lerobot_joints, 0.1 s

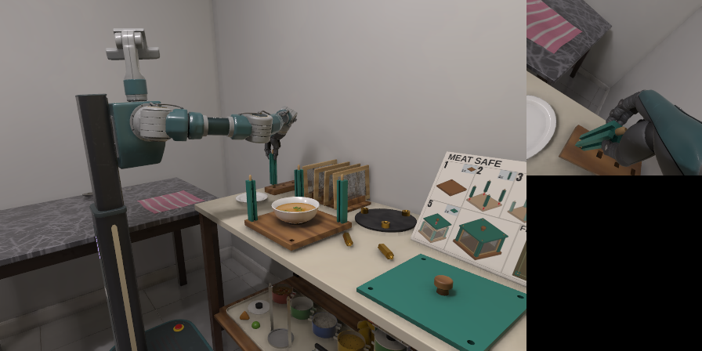R joints 82 16 -78 54 108 -72 -56, 650 35 179, 0 0 -100, 2 100 0, 20, tips 16 29 124, 24 64 125, 7 63 125, -10 40 61, -21 40 55. Torso joints 698. Base. Camera -255 -1238 476, 54 81 -24, 82 -56 -5
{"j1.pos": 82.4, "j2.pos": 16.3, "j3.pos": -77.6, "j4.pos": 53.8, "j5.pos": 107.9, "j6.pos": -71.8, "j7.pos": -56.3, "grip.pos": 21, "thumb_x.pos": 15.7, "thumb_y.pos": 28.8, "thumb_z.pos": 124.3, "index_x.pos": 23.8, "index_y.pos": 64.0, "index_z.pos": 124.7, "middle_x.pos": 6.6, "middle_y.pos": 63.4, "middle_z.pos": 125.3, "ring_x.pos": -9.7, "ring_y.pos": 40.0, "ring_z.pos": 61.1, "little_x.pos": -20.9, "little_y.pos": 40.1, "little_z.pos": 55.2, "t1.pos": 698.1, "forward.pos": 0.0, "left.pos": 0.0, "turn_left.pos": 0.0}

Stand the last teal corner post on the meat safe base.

{"j1.pos": 85.5, "j2.pos": 20.1, "j3.pos": -80.1, "j4.pos": 59.7, "j5.pos": 109.6, "j6.pos": -69.9, "j7.pos": -50.2, "grip.pos": 5, "thumb_x.pos": 16.7, "thumb_y.pos": 45.8, "thumb_z.pos": 119.3, "index_x.pos": 22.8, "index_y.pos": 56.6, "index_z.pos": 122.4, "middle_x.pos": 6.0, "middle_y.pos": 53.8, "middle_z.pos": 121.6, "ring_x.pos": -9.7, "ring_y.pos": 40.0, "ring_z.pos": 58.8, "little_x.pos": -20.9, "little_y.pos": 40.1, "little_z.pos": 53.7, "t1.pos": 695.6, "forward.pos": 0.0, "left.pos": 0.0, "turn_left.pos": 0.0}
